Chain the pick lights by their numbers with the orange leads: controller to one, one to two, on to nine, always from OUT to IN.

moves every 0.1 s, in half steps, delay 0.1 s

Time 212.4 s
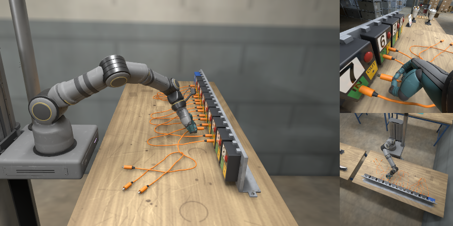C523 R532631510558580516494524403000t514529591i516544592m506537556e456560474

R518500498500514502500
R516500496
R514498498
R510498498500496498500
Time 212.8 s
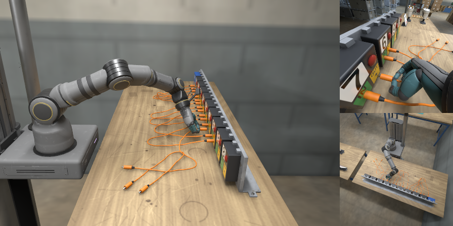C523 R535631510558581512486524404000t514529591i516544592m506537556e458564477

R508498498500490498500
R508498498500484496500
R508498498500482494500
R512500500500486496500
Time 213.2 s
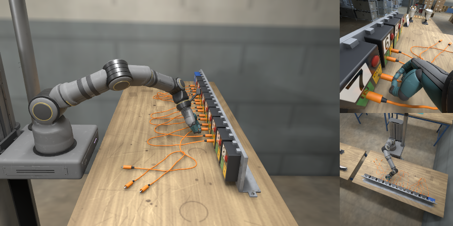C523 R536631510558580515493524403000t514529590i516544592m506537556e457562475

R516500502
R520500504t501504499i501495498
R522500504
R520500502i501494497m500500499
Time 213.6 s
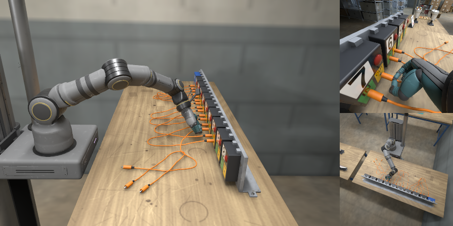C523 R537631510559579518497524403000t512530589i515545593m506537556e458563475

hold
hold
hold
R506498496
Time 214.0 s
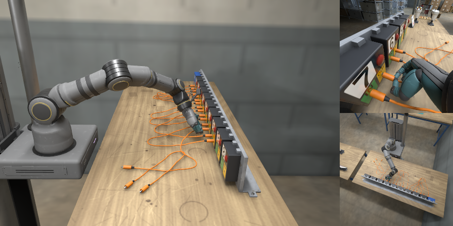C523 R538631510559579518497524403000t511530589i515545593m506537555e458563476

R500498494
R498500494
hold
hold
